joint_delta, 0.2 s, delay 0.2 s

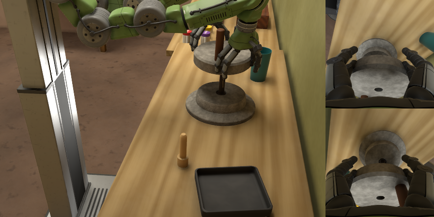R joints -3 32 56 21 129 145 -79, 632 -140 1117, -6 11 -99, -89 -45 0, 102, tips 18 -59 147, 18 59 147, -18 66 145, -18 -66 145. L joints -16 2 77 41 71 -156 -68, 541 44 1119, 5 -8 -100, 89 45 1, 101, tips 18 59 146, 18 -58 147, -18 -66 145, -18 66 145. Torso joints 831. Base. Camera 483 -1227 1646, -8 84 -54, 100 9 -1

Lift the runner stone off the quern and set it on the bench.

R410456500573508526634500t500501500i500500500m500451500r500549499 L598465510534551478372501t500500500i500500500m500548499r500452499 T501 B500500500
